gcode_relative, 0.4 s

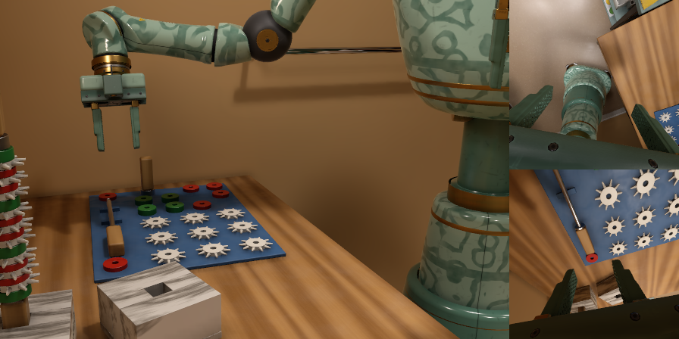R 194 -637 183, 32 22 -92, -52 86 3, 50. L 348 5 335, 0 0 -100, 0 -100 0, 110. Base. Camera 977 -144 393, -92 -28 -28, -29 96 1

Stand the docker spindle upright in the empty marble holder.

T1 G91 G1 X-3.0 Y-17.8 Z-4.3 A0.7 B-2.1 C3.2 S50.0
